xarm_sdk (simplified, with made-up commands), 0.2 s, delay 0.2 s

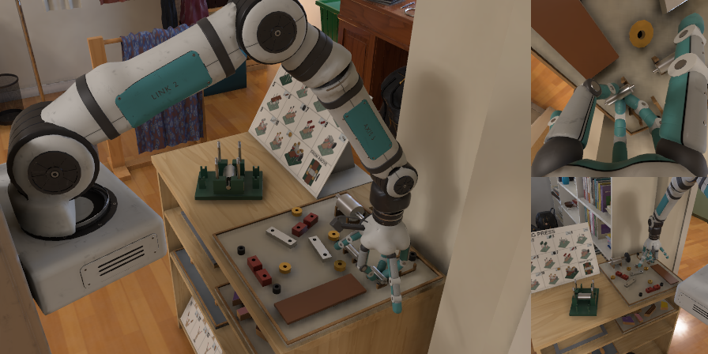R 599 -204 33, 0 0 -100, 98 -22 0, 15, tips 0 -15 146, 105 -34 136, 9 14 144, -8 13 146, -104 -34 137. Base. Camera -127 -704 842, 53 64 -55, 77 -64 -1
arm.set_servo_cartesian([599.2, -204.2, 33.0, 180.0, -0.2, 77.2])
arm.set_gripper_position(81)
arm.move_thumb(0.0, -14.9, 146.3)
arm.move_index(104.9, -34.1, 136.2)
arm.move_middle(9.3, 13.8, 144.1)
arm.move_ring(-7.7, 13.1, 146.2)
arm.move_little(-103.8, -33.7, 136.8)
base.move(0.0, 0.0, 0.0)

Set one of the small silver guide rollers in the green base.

arm.set_servo_cartesian([601.2, -165.0, 68.6, 179.9, -0.2, 75.6])
arm.set_gripper_position(3)
arm.move_thumb(0.0, -10.3, 143.9)
arm.move_index(101.0, -32.9, 138.8)
arm.move_middle(9.7, 13.1, 144.5)
arm.move_ring(-6.1, 7.9, 144.0)
arm.move_little(-97.6, -31.9, 140.9)
base.move(0.1, 0.0, 0.0)
